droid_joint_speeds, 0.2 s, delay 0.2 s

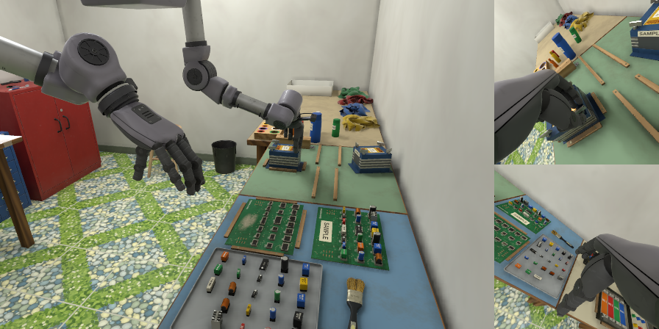R joints -67 54 136 -18 -39 68, 219 -351 1069, 0 0 -100, 100 0 0, 96, tips 15 -12 123, 26 105 124, 5 106 125, -16 106 122, -40 102 103. L joints -3 -1 74 -40 -74 101, 362 366 875, 0 0 -100, -3 -100 0, 20, tips 15 -29 124, 22 -64 125, 5 -64 125, -11 -41 66, -27 -37 59. Torso joints 686. Base. Camera 497 -810 1316, -25 88 -40, 96 27 -2

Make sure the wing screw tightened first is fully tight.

[-0.01, 0.01, 0.00, -0.02, 0.00, 0.03, 0.00, 0.000, 0.000, 0.000, 0.000, 0.000, 0.000, 0.000, 0.000, 0.000, 0.000, 0.000, 0.000, 0.000, 0.000, 0.000, -0.01, 0.00, 0.01, 0.00, 0.02, -0.04, 0.93, 0.000, -0.006, 0.000, -0.001, 0.017, 0.001, 0.000, 0.009, 0.000, 0.000, 0.000, 0.000, 0.000, 0.000, 0.000, 0.000, 0.000, 0.000, 0.00]
